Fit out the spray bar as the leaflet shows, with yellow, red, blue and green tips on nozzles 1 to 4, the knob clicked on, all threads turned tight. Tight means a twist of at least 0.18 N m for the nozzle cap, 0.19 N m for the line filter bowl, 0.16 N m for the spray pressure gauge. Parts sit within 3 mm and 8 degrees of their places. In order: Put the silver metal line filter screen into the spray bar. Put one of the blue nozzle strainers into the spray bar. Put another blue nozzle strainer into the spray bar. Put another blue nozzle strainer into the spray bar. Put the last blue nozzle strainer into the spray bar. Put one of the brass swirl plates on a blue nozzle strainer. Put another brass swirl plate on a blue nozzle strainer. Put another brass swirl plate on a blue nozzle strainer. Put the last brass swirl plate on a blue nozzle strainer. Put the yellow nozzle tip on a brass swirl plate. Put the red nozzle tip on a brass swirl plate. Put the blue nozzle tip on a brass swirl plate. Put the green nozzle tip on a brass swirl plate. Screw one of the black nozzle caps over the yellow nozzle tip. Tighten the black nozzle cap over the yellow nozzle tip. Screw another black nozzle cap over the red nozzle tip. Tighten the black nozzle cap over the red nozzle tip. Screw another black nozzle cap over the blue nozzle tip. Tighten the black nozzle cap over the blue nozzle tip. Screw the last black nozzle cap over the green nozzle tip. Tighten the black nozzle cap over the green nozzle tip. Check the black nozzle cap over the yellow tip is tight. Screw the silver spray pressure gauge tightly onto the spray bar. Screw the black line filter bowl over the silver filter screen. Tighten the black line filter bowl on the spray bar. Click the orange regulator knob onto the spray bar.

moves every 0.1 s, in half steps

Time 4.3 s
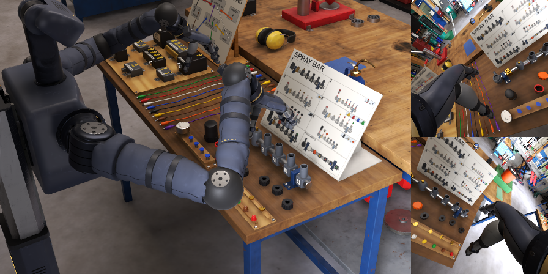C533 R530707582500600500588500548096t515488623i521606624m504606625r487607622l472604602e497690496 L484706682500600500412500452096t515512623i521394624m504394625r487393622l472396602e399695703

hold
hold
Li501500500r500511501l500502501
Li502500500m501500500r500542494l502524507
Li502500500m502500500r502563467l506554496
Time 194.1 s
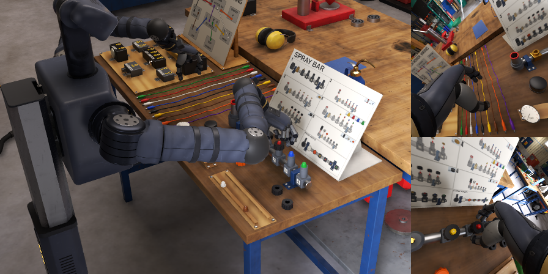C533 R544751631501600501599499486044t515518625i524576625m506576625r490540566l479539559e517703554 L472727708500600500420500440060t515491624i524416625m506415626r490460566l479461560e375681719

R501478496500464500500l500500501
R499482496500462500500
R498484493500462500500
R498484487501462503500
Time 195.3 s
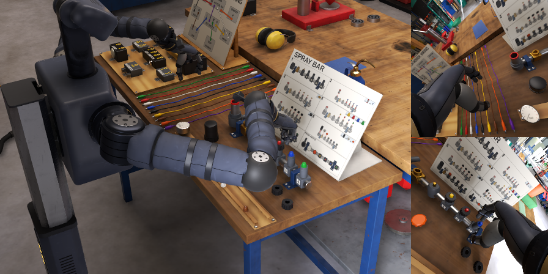C533 R542743613500600501575499566044t515518625i524576625m506576625r490540566l479539560e518696517 L472727708500600500420500440060t515491624i524416625m506415626r490460566l479461560e375681719

R493508458499462502500
R495514458500462500500
R495522460500462500500e483490452
R493528464500462500500e484494461
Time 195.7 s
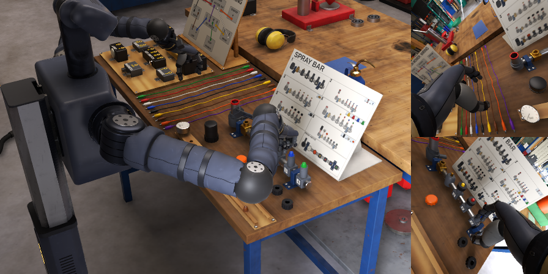C533 R541747605500600501554499584044t515518625i524576625m506576625r490540566l479539560e514695506 L472727708500600500420500440060t515491624i524416625m506415626r490460566l479461560e375681719

R496532469500462500500
R496536473499462502500
R499540478501462503500
R500542483502462501500
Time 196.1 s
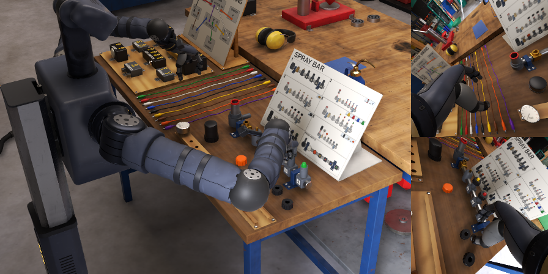C533 R540755599499600501528499596044t515518625i524576625m506576625r490540566l479539560e512696500 L472727708500600500420500440060t515491624i524416625m506415626r490460566l479461560e375681719

R498542489500462500500
R498540493500462500500
R498536495500462500500
R499532496501462498500
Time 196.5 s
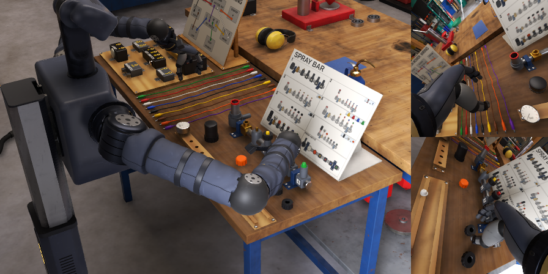C533 R540763598499600501500499600044t515518625i524576625m506576625r490540566l479539560e511700502 L472727708500600500420500440060t515491624i524416625m506415626r490460566l479461560e375681719

R501526498501462498500
R500520500500464500500
R500510500500478500500
hold
